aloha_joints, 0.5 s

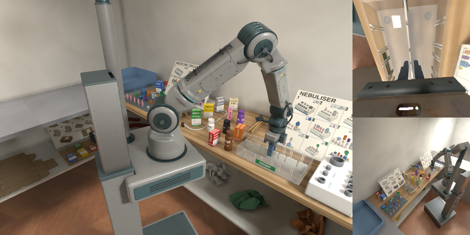R joints 31 44 21 109 -29 31 -99, 531 -117 848, 1 0 -100, 94 33 1, 14. Torso joints 555. Base. Camera -186 -644 1450, 37 81 -46, 91 -42 -2
[0.538, 0.776, 0.375, 1.907, -0.509, 0.547, -1.725, 0.13, 0.555, 0.000, 0.000, 0.000]

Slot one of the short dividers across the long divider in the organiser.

[0.521, 0.620, 0.443, 1.997, -0.437, 0.615, -1.674, 0.13, 0.555, 0.000, 0.000, 0.000]
